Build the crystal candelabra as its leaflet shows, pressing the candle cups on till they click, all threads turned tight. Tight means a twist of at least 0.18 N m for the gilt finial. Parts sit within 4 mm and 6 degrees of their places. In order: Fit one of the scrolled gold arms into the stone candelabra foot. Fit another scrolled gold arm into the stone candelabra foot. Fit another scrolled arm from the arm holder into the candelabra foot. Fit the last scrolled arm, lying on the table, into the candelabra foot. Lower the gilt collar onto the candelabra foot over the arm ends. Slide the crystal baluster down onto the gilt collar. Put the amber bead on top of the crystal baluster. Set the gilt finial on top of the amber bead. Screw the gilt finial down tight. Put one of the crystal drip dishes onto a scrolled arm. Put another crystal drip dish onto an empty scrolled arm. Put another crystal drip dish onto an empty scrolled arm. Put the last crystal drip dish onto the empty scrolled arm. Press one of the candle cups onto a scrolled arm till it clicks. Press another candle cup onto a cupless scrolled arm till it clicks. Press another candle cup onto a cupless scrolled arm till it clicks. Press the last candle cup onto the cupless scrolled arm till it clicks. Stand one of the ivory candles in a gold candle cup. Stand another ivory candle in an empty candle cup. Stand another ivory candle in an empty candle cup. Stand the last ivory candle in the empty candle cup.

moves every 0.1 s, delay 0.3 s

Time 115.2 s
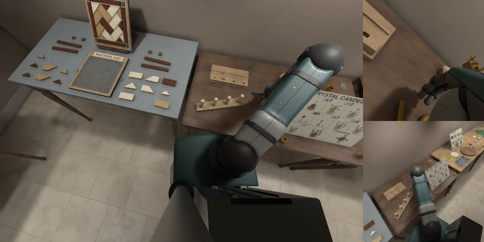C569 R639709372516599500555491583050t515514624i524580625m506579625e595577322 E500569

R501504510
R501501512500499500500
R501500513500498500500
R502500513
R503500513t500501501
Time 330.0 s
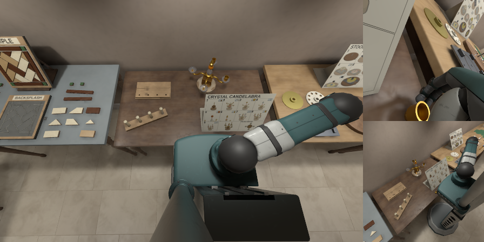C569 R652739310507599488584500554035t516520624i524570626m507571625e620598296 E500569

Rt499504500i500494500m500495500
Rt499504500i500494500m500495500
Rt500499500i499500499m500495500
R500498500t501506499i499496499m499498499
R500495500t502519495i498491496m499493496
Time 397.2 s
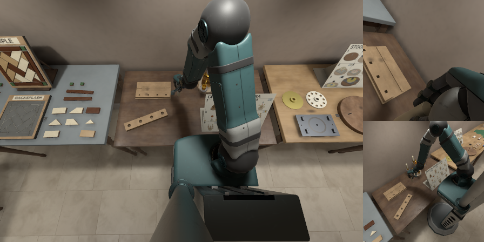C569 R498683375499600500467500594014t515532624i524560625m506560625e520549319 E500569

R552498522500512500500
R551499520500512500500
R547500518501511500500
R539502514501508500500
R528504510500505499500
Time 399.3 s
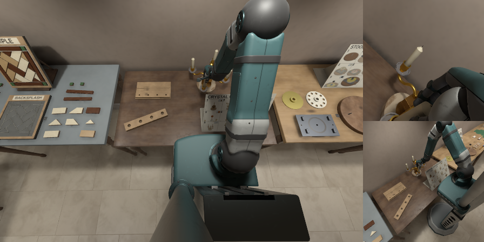C569 R539685391501600504500496600014t516531624i524561625m507560626e542552326 E500569

hold
hold
hold
Rt500507498i499497499m500496498
Rt500502500i500499500m500499500
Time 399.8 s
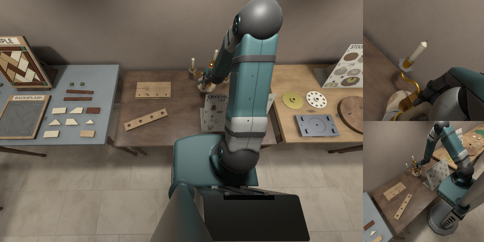C569 R539690391501600505500495600014t516531624i524561625m507560626e542556329 E500569

Rt500499500i500501500m500501500
Rt500497500i500503500m500503500
Rt500495500i500505500m500505500
Rt500490500i500511500m500512500
Rt500494500i500508500m500509500
hold
Rm500501500
hold
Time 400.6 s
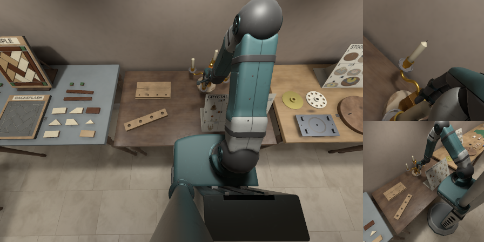C569 R539690391501600505500495600030t516523625i524569625m507569626e542556329 E500569

hold
hold
R500498500
R500492500
R500485500
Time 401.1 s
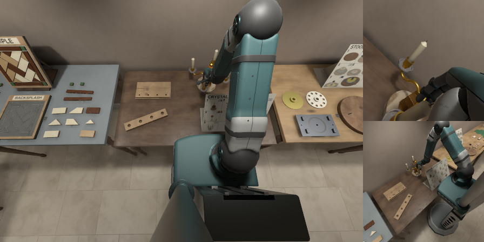C569 R539690391501600505500495600035t516522625i524571625m507572626e542556329 E500569

R500478500
R502474499
R508474499504502500500
R516475498508504500500
R522475498512505500500
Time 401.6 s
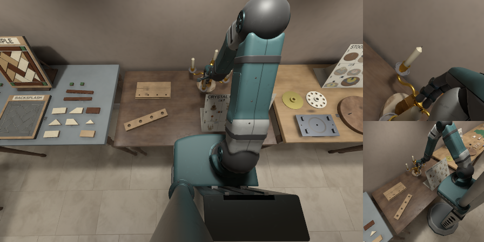C569 R539684391501600505500495600035t516522625i524571625m507572626e542551325 E500569

R526475498514506499500
R526478499513506499500
R524481500512505499500
R519485500508504499500
R514489500505503499500
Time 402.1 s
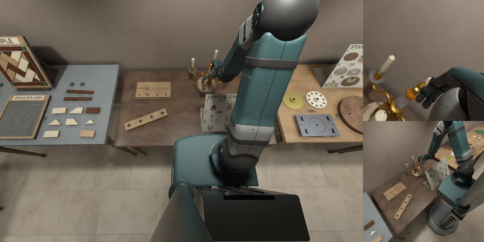C569 R549669391503597523508477597035t516522625i524571625m507572626e546543317 E500569

R508494500
hold
R501500500
hold
hold
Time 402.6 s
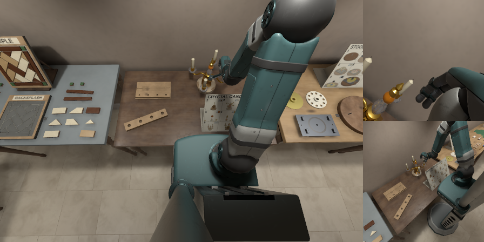C569 R557662391506594533513466593035t516522625i524571625m507572626e549541313 E500569

hold
hold
hold
hold
hold
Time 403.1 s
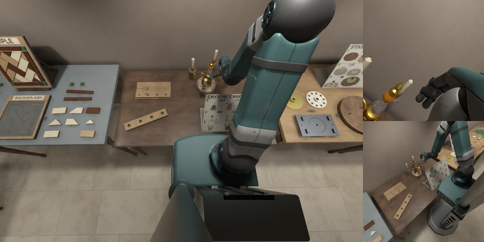C569 R557662391506594533513466593035t516522625i524571625m507572626e549541313 E500569

hold
hold
hold
hold
hold
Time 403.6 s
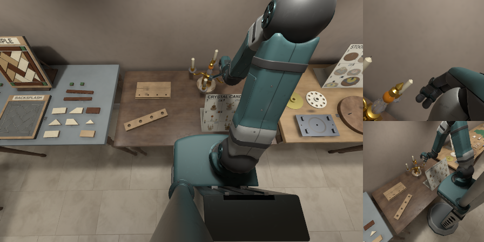C569 R557662391506594533513466593035t516522625i524571625m507572626e549541313 E500569

done
